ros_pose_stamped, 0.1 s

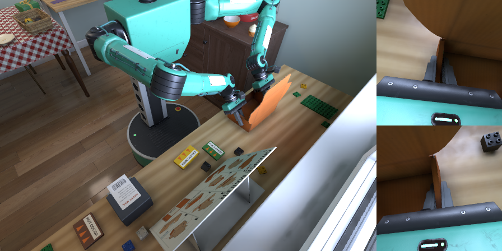R 578 115 34, 65 2 -76, 3 -100 0, 9. L 581 323 50, 64 2 -77, 2 -100 -1, 12. Base. Camera 921 -489 804, -50 40 -77, 64 77 -2
right_pose: {position: {x: 0.5784, y: 0.1149, z: 0.0337}, orientation: {x: -0.937, y: -0.013, z: -0.348, w: 0.007}}
right_gripper: {position: 0.0090}
left_pose: {position: {x: 0.5811, y: 0.3232, z: 0.0503}, orientation: {x: -0.940, y: -0.005, z: -0.342, w: 0.009}}
left_gripper: {position: 0.0122}
base: {forward: 0.0000, left: 0.0000, turn_left: 0.000}

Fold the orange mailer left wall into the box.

right_pose: {position: {x: 0.5787, y: 0.1142, z: 0.0332}, orientation: {x: -0.938, y: -0.015, z: -0.347, w: 0.005}}
right_gripper: {position: 0.0000}
left_pose: {position: {x: 0.5813, y: 0.3232, z: 0.0341}, orientation: {x: -0.940, y: -0.007, z: -0.342, w: 0.003}}
left_gripper: {position: 0.0222}
